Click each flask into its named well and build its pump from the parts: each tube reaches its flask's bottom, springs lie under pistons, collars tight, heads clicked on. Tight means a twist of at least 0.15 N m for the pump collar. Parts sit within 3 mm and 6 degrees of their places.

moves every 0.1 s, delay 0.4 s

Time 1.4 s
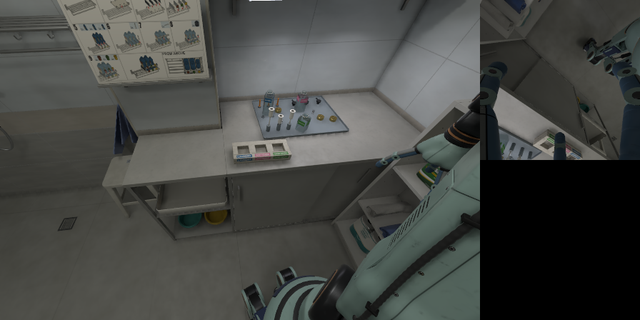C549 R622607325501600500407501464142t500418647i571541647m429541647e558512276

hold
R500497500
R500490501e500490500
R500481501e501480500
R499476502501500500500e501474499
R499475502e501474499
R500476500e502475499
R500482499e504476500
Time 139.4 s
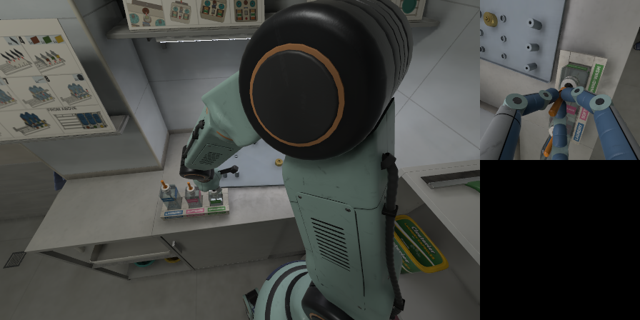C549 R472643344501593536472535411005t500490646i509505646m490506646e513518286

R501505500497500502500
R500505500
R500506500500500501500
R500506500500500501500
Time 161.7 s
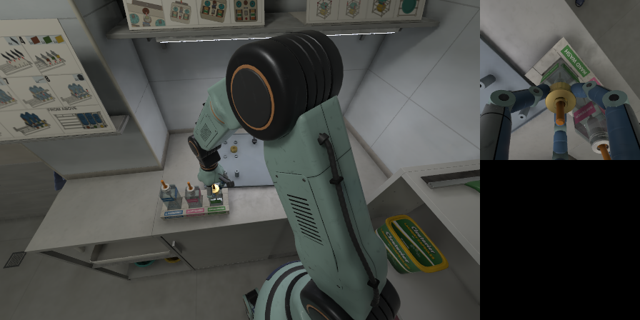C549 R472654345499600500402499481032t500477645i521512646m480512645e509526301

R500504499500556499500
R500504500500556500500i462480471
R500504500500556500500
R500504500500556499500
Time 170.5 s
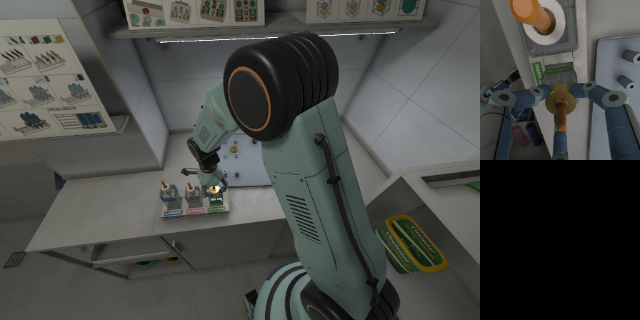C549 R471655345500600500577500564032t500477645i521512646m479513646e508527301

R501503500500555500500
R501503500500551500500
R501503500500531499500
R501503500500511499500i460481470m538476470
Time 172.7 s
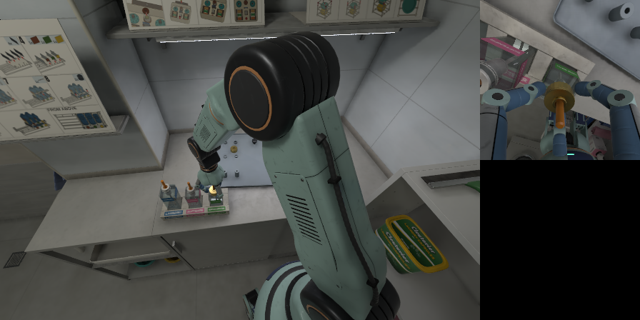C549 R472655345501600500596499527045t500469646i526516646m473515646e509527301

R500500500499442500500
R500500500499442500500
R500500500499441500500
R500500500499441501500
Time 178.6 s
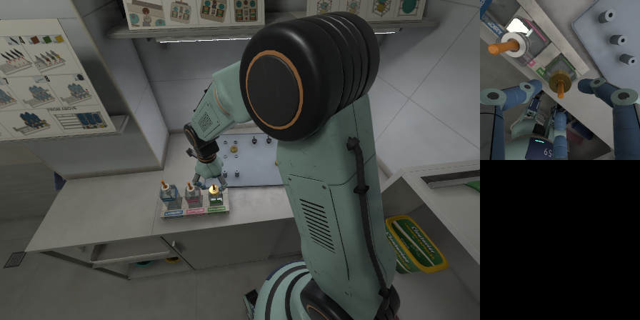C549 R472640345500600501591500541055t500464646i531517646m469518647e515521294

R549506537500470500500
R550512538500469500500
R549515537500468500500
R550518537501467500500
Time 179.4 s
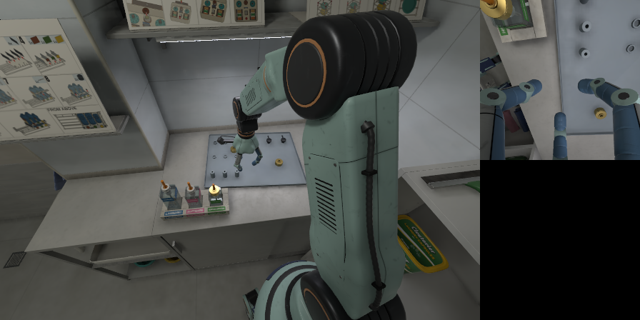C549 R508641371499600499541501591055t500464646i531517646m469518647e528524307

R546529535501468500500
R544531533501469500500
R539533529501475500500
R531531524501483500500
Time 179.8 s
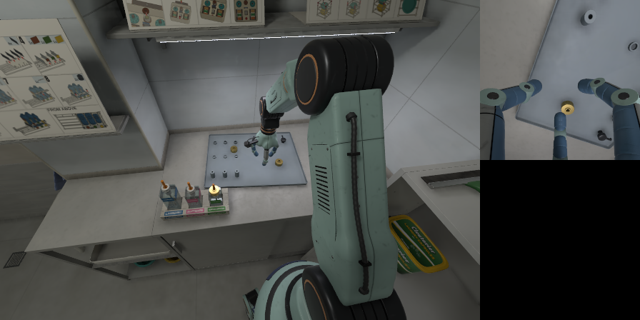C549 R530652387500600499493501600055t500464646i531517646m469518647e536534321

R520527516501490499500
R510520508
R503511503
hold
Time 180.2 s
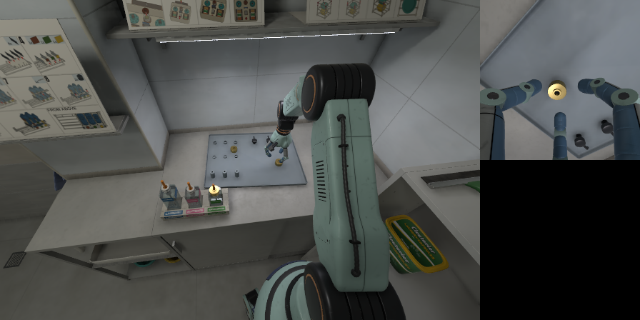C549 R547665400499600499457500590055t500464646i531517646m469518647e544548332

hold
hold
R499510501
R499520502500499501500
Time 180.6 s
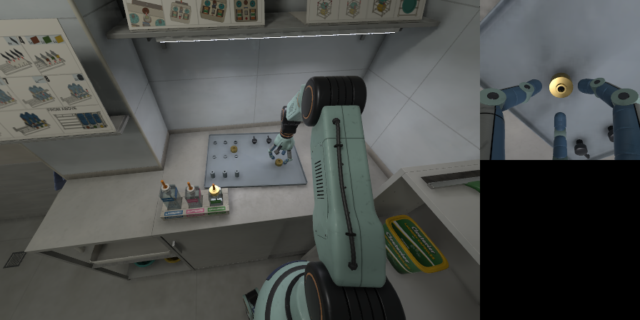C549 R550671402500600500454500589055t500464646i531517646m469518647e545553335

R499522501
R500517501
R500510500
hold
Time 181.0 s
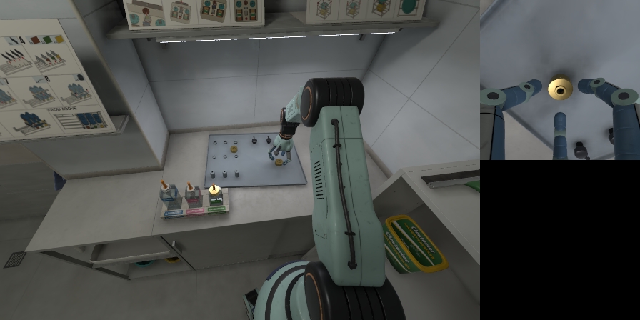C549 R550676402500600500453500588055t500464646i531517646m469518647e545556337

hold
Rt500504500i496498500m505497500
hold
Rt500504500i496498500m505497500
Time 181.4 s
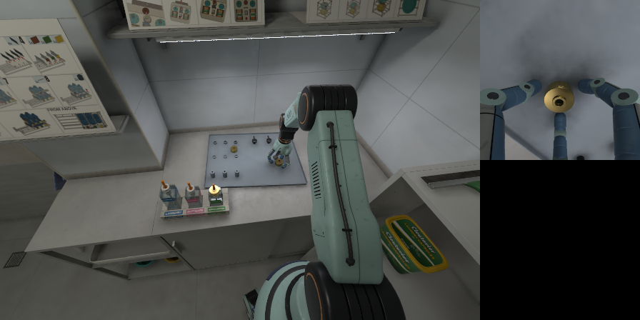C549 R550680402499600500453500588055t500464646i531517646m469518647e546559339

Rt500504500i496498500m505497500
Rt500504500i496498500m505497500
Rt500504500i496498500m505497499
Rt500504500i496498500m505497499
Rt500504500i496498500m505497500
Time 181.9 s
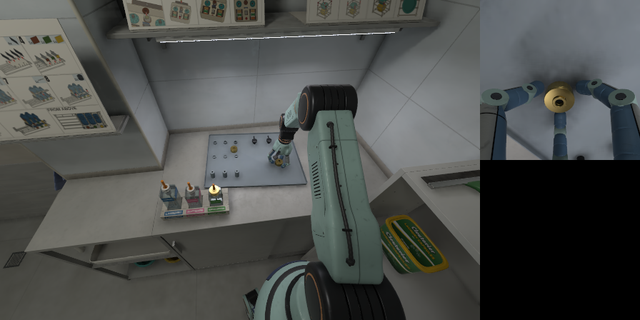C549 R550680402499600500453500588046t500469646i527515646m474515647e546559339

Rt500505498i493496497m507496497
Rt500517492i478487488m522487487
Rt500529484i465480475m534480474
Rt500532482i462479471m537478470
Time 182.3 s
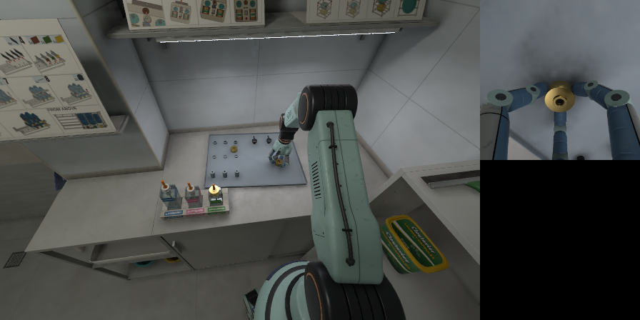C549 R550680402499600500453500588036t500473647i523513647m479513647e546559339

hold
Rt500530483m536478471
Ri463479472
hold
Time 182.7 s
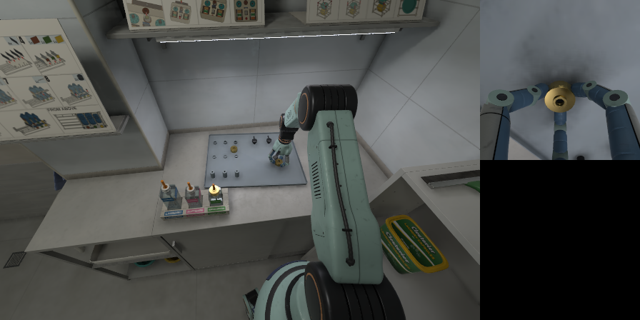C549 R550680402499600500453500588032t500475645i522512645m481512645e546559339

hold
R499491499
R495481497500499500500
R485474492500495500500
R473471486500488500500
R462469481500476500500
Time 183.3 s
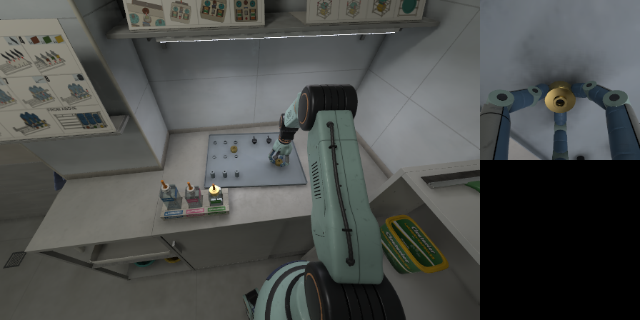C549 R549677402499600500453500588032t500476645i522512645m481512645e545558338

R455468476500466500500
R452470474500459500500
R451472474499456500500
R451474475499456500500
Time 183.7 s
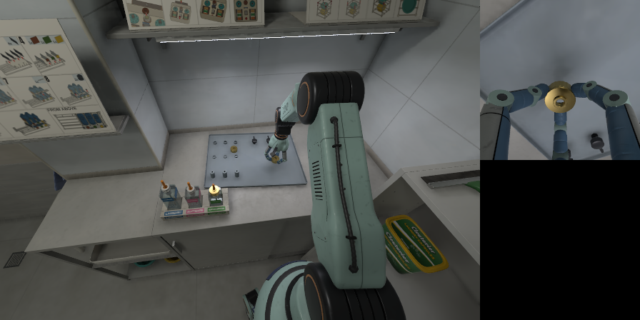C549 R538666397500600501436499577032t500476645i522512645m481512645e539546331

R451475475499455500500
R450475474499455501500
R450476473499456501500
R449477473500455501500
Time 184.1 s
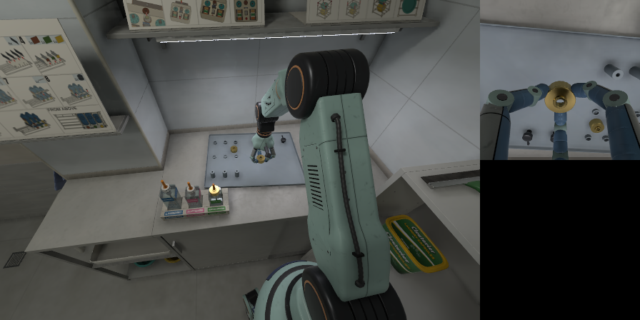C549 R517654385500600501403500523032t500476645i522512645m481512645e529535320

R449478474500455501500
R449478474499455500500
R448479473499455500500
R448481473499456501500
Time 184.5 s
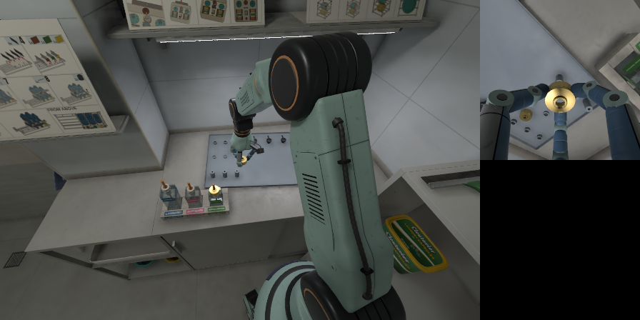C549 R494643374500600501410500456032t500476645i522512645m481512645e521528310

R448481473499456501500
R448482473500456501500
R447483473500456501500
R446485472499457500500
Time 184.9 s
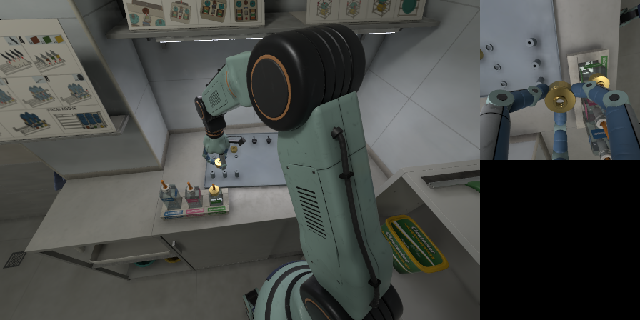C549 R468633361500600500467500406032t500476645i522512645m481512645e513525302

R446487472499460500500
R451492475500471501500
R458497478500482501500
R471503485499492501500
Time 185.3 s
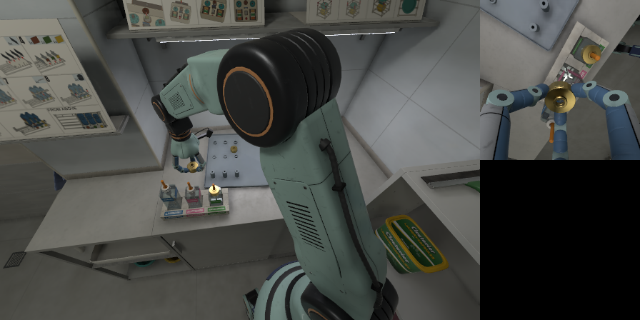C549 R448626350501600501525500403032t500476645i522512645m481512645e504526296

R484508492499497501500
R494507497
R499502499
hold
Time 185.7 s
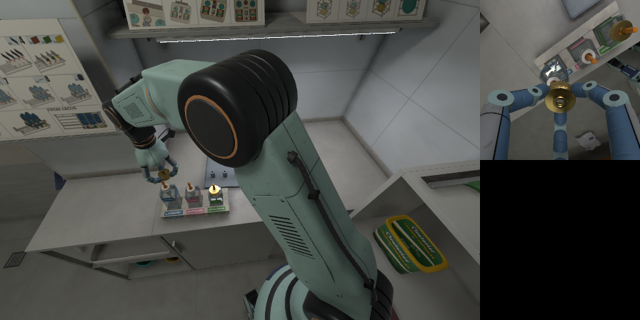C549 R429625340500600500554500416032t500476645i522512645m481512645e496530294

hold
R500507502
R500514503
R500518502
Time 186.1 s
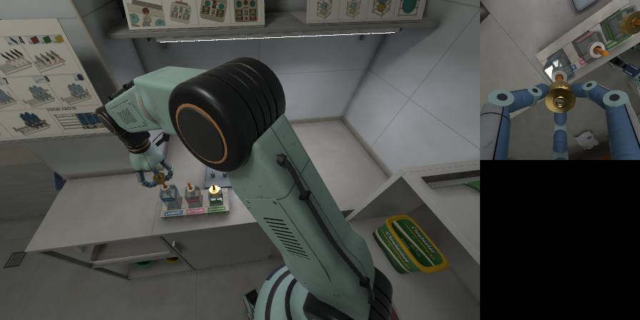C549 R428626340500600500554500416032t500476645i522512645m481512645e494531294

R500518501
R500517501
R500516500i462480471m535477471
R500510500
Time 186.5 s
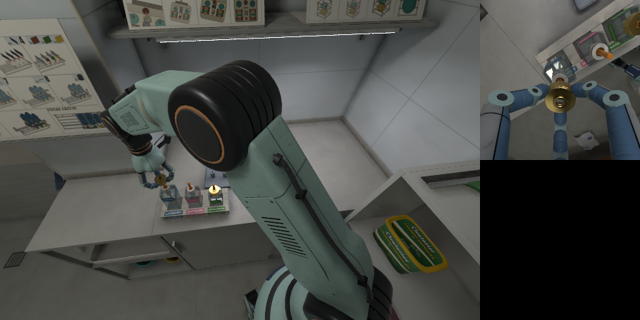C549 R428632340500600500554500416032t500476645i522512645m481512645e493533295

R500503500
hold
Ri463479472m536478471
hold
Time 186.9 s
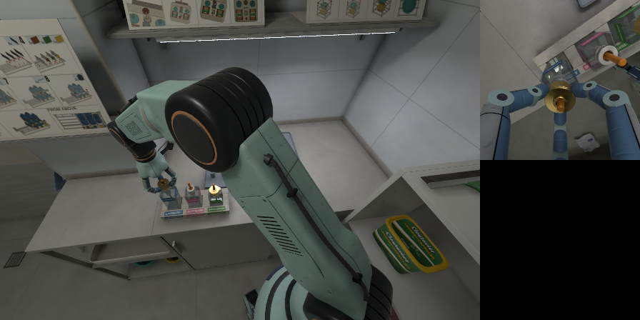C549 R428638340500600500554500416032t500476645i521513645m480511645e491535296

R500500500500501500500
R500501500500508500500
R500503500501515500500
R500504500501518500500
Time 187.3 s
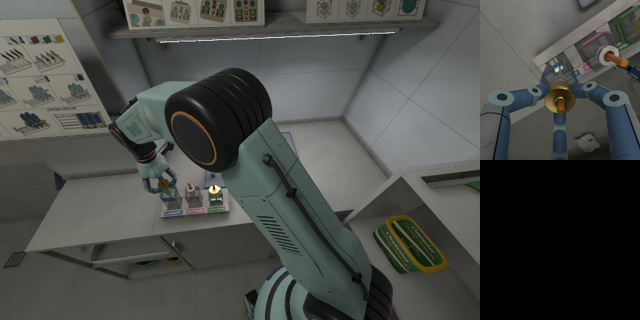C549 R428638341500600500554500416032t500476645i521513645m480511645e491535297

R500504499500519500500
R500504500500520500500
R500504500500519500500
R500504500500519500500
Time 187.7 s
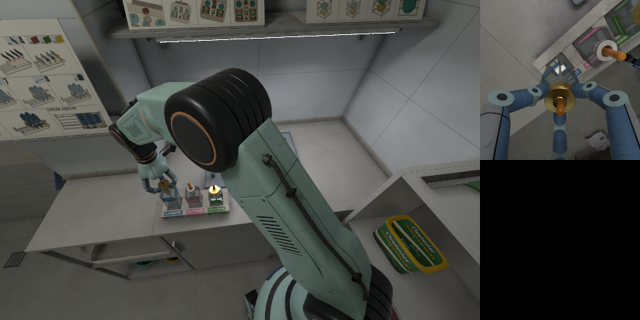C549 R428639341500600501538501407032t500476645i521513645m480511645e491535296

R500504500500519500500
R501504500500519500500
R500504500500518500500
R500503500500511499500
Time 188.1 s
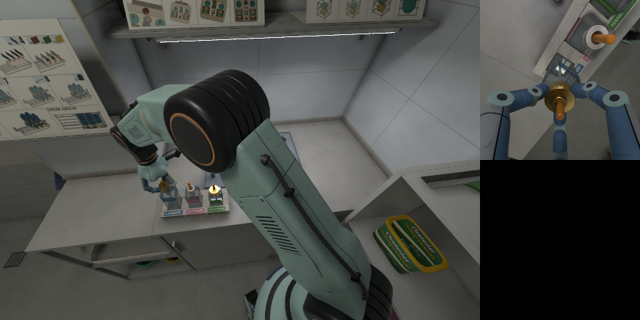C549 R428640340500600501509501400032t500476645i521513645m480511645e490536297

R501503500500504499500
hold
Ri464478473m537479471
R501503500499502500500
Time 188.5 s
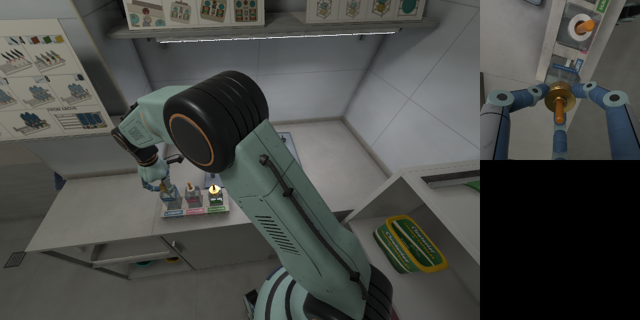C549 R427641341500600501484501401031t500476645i521513645m480511645e490536297

R501503501499520500500
R501504501500541500500
R501504501500551499500
R501504500500554499500
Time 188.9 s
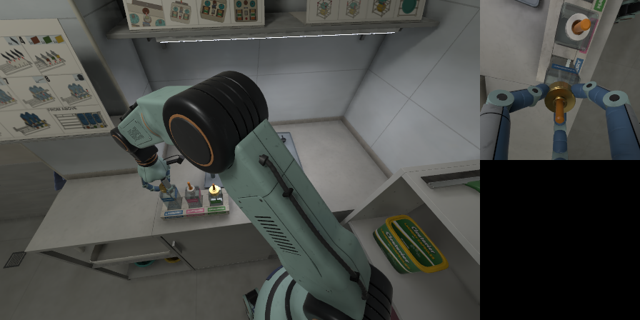C549 R428641341500600501482501402031t500476645i521512645m481512645e490536297

R501504500500554500500
R501504500500554500500
R502504500500554499500
R502504500500554499500
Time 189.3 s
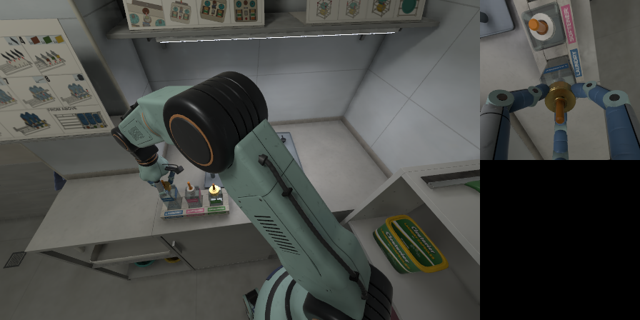C549 R428641341500600501416500445031t500476645i522512645m481512645e490537297

R501504500500554500500
R501504500500554500500
R501504499500554499500i462480472m535477471
R501504499500555499500
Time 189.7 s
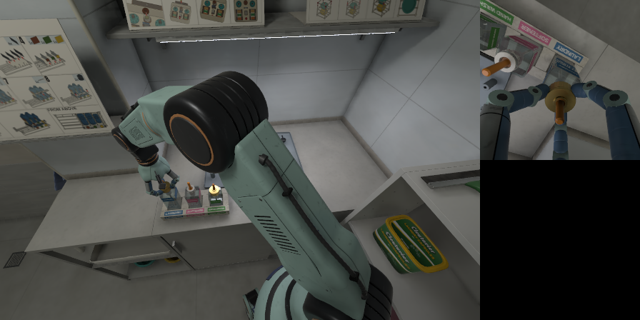C549 R428641341500600501401500514031t500476645i522512645m481512645e490536297

R501504499500554500500
R501504499500554500500
R501504499500553499500
R501504499500554499500
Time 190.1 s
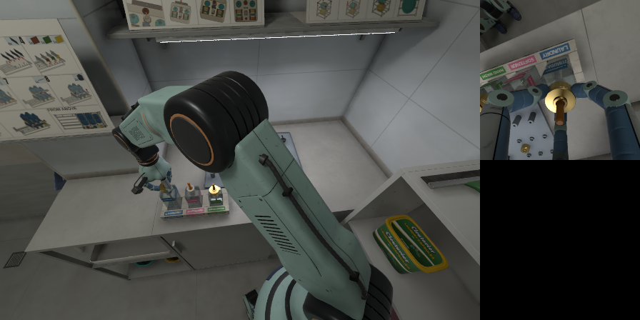C549 R428641341500600500452500588031t500476645i521513645m481512645e490536297

R500504499500554499500
R500504499500554499500
R500504499501555500500
R500504499501554500500
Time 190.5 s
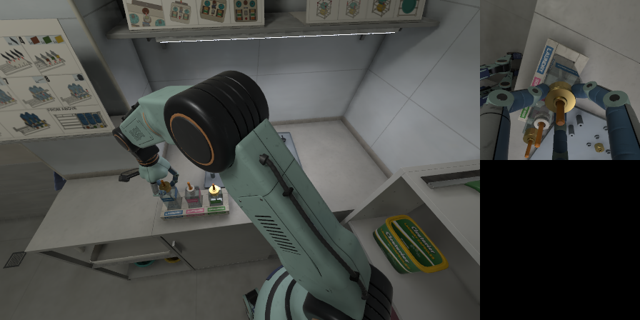C549 R428641341500600500531500595031t500476645i521513645m481512645e490536297

R500504499500553499500
R500504499500554499500
R500504500500554500500
R500504500500552500500
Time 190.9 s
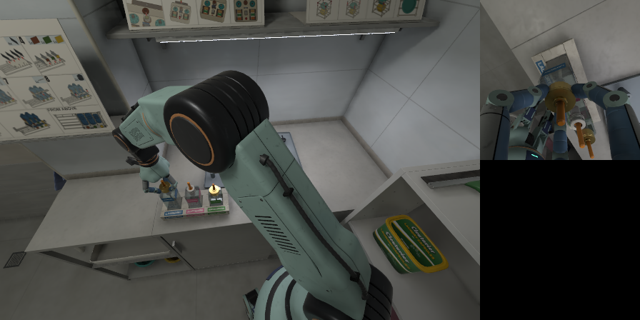C549 R428642341499600501586500551031t500476645i521513645m481512645e490536297

R500504500500533499500i464479473m537478471
R500504500500512499500
hold
hold
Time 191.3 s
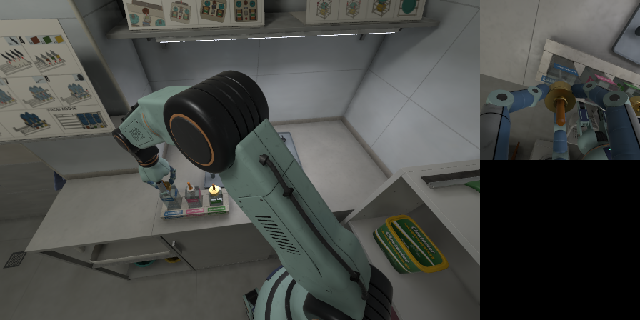C549 R428642340499600501597501474031t500476645i521513645m481512645e490536297

R500503500t500517493i477487488m523486487
Rt500502499i497499499m503498499
R500502500t500498500i501501500m499501500
Rt500496500i503502500m497502500
R500501500500500500500
R500500500500496500500
R500499500499477500500t500501500m497502500
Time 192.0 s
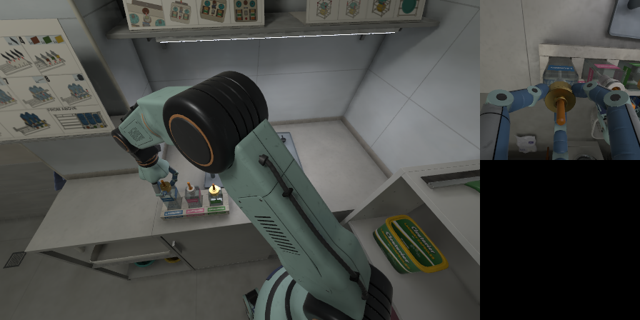C549 R428642340500600501593500463036t500473645i523514646m479513646e490536297

R500500500499456500500t500499501i501501501m496502501
R500500501500446500500t500498501i502501501
R500500501500445501500
R500500500499446501500
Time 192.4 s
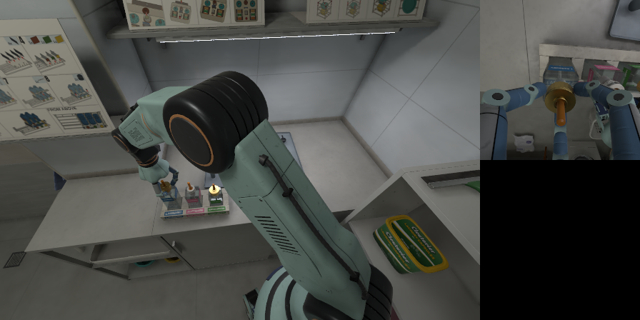C549 R428642340500600500599500486041t500472645i525515646m476515646e490536297

R501500500499446500500t500499500m499500500
R500500500500445500500
R500500500500445500500i501500500
R500500500499445500500
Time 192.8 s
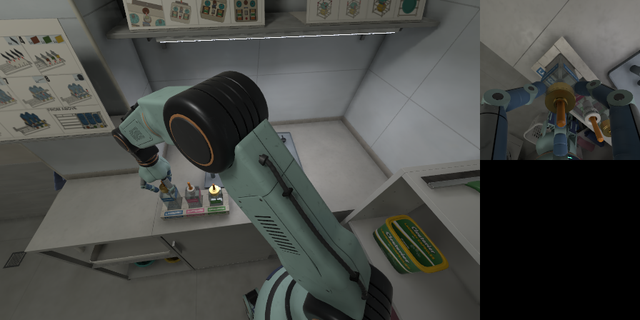C549 R428642340500600500577500564045t500470646i526515647m474516647e490536297

R500500500499445500500
R500500500500445501500
R500500500500445501500
R500500500499445500500
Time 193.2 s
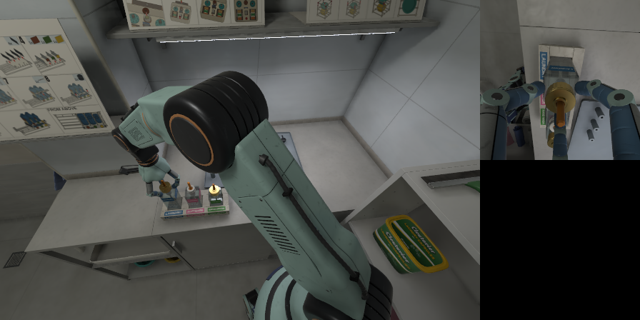C549 R428642340500600500514500599046t500469646i527515647m473516647e490536297

R500501500499446500500
R500501500500445500500
R500500500500446500500
R500500500500446500500
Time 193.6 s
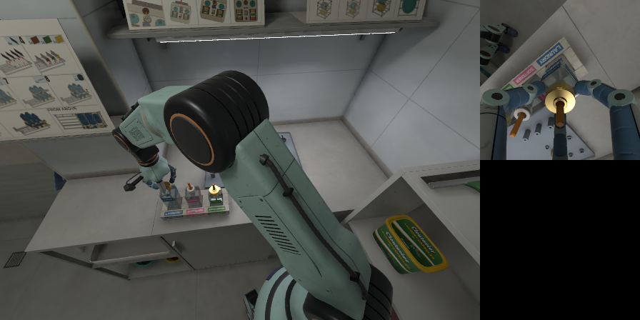C549 R428641340500600500436500577046t500469646i527515647m473516647e490536297

R500500500500445500500
R500500500499444500500
R500500500499445500500
R500500500500445501500
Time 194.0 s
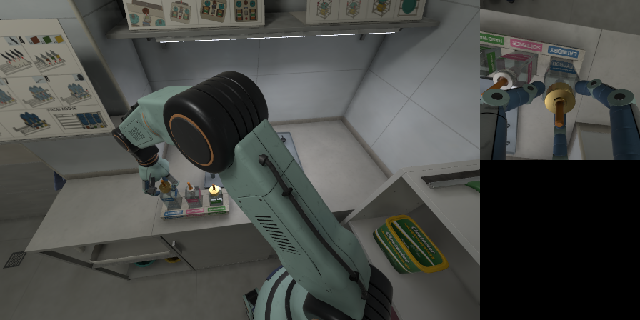C549 R428642341500600500400500494046t500469646i527515647m473516647e490536297

R500500500500446501500
R500500500500445500500
R500500500500445500500
R500500500500445500500
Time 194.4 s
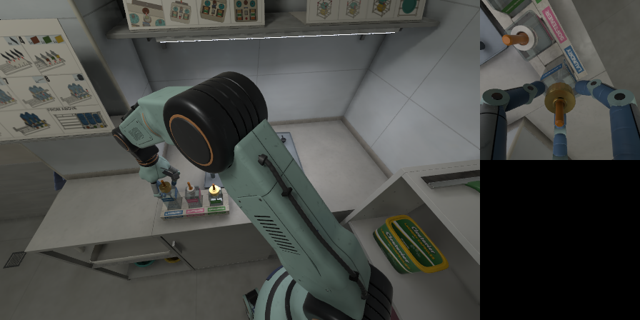C549 R428642340500600500437500422046t500469646i527515647m473516647e490536297

R500500500500446500500
R500500499499445500500
R500500500499449500500
R500500500500469501500
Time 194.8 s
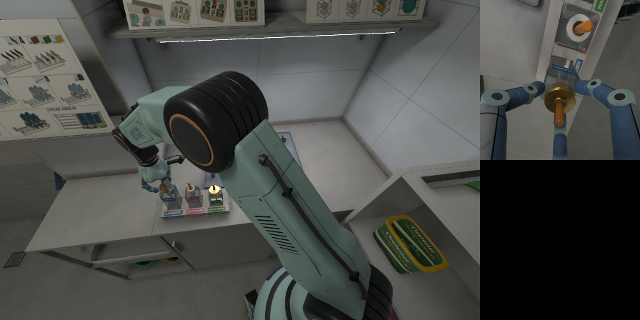C549 R428642341500600500505500400046t500469646i527515647m473516647e490536297

R500500500500489501500
R500500500500498500500
Rt500504501i496498500m505497500
hold
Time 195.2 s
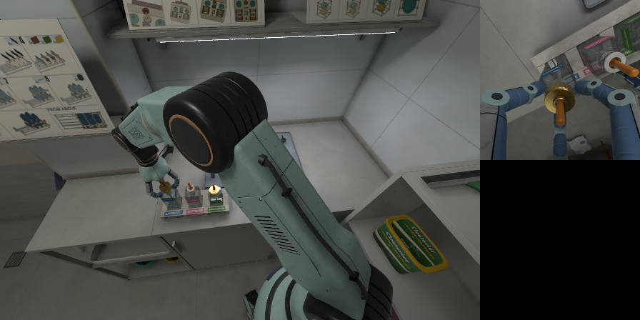C549 R428642340500600500567500426046t500469646i527515647m473516647e490536297

Rt500505500i496498500m505497500
Rt500506500i496498500m505497500
Rt500501500i496498500m501499500
Rt500502499i498499499m502498499
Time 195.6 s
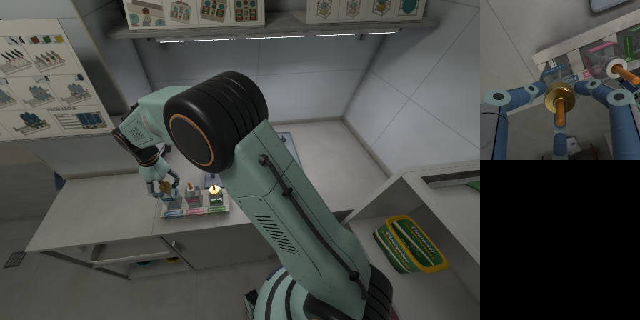C549 R428642340500600500569500427040t500472647i525514647m476514647e490536297

Rt500514494i484490492m518489491
Rt500526487i471483481m531482480
Rt500530484i466481477m535480475
Ri467481477
Rt500528485
hold
